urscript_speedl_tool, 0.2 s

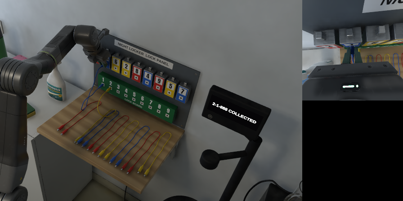R -128 784 1154, 25 86 43, 86 0 -50, 10. Base. Camera 1858, 8 65 76, 99 -12 0

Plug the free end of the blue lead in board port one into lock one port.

speedl(in_tool([-0.017, 0.002, -0.010, 0.00, 0.00, 0.00]), a=5)
rq_move(254)
set_base([0.000, 0.000, 0.00])
